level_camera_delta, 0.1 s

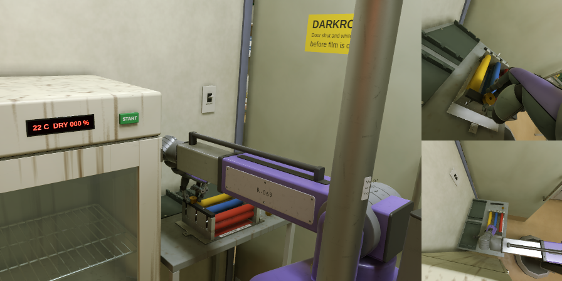R -35 541 1192, 0 100 0, 86 0 51, 23, tips 15 26 121, 23 64 123, 3 65 123, -8 29 65, -17 31 56. Base. Camera 652, 1 26 96, 100 -5 0

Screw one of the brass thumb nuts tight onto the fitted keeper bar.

R499499500500500501513t500493499i500509500m502509500r500500503l500500505 B500500500
